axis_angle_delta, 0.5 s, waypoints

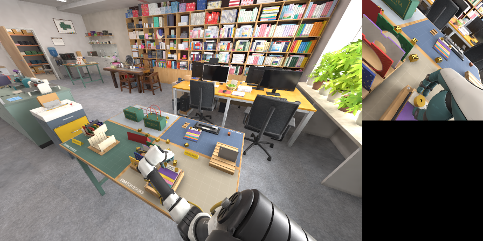R 471 -353 76, 0 0 -100, 42 -91 0, 29, tips 15 24 125, 24 67 125, 6 69 125, -10 42 57, -22 41 52. Base. Head -46 32. Camera 56 -67 712, 59 -60 -54, -72 -70 0

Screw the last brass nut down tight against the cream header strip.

position: 0.0 0.0 0.1; rotation: 0.00 -0.01 1.00 58.1; gripper: 3.4; thumb: 0.0 -0.2 0.0; index: 0.0 0.3 0.0; middle: 0.0 0.2 0.0; ring: 0.0 -0.3 0.7; little: 0.1 -0.1 0.7
base: 0.0 0.0 0.0
head: 0.1 0.0
